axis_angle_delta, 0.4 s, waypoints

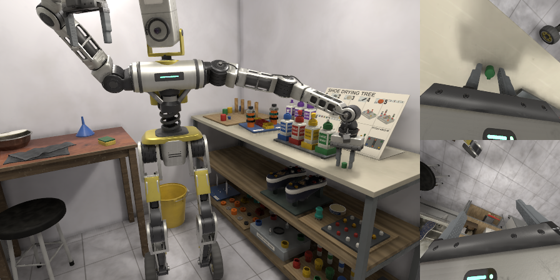R 406 -225 1290, 0 0 -100, 57 82 0, 110. L 366 654 795, 0 0 -100, -82 -57 0, 36. Base. Camera 1232 -77 1231, -94 20 -30, 22 98 -4

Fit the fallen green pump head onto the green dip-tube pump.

right position: 0.0 0.0 0.0
left position: 0.0 0.0 0.0; gripper: 0.0
base: 0.0 0.0 0.0
